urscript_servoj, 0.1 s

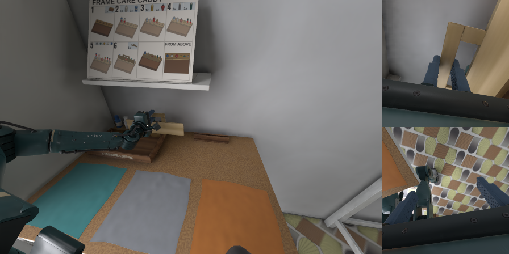R joints 97 96 -75 138 -74 105 -136, 255 -352 180, 0 1 -100, 0 -100 -1, 110. L joints 89 70 -114 105 -30 -50 -148, 609 397 171, 99 15 1, 1 0 -100, 21. Torso joints 327. Base. Head 18 33. Camera 114 28 476, 80 26 -55, 31 -95 0
servoj([1.6934, 1.6821, -1.3125, 2.4111, -1.2832, 1.8278, -2.3745]) # right
rq_move(0) # right
servoj([1.5568, 1.2239, -1.9891, 1.8375, -0.5162, -0.8720, -2.5780]) # left
rq_move(206) # left
set_torso([0.327])
set_base([0.000, 0.000, 0.0000])
set_head([0.3139, 0.5775])

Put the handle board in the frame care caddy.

servoj([1.5475, 1.3013, -1.9749, 1.7970, -0.5904, -0.7732, -2.5150]) # left
rq_move(255) # left
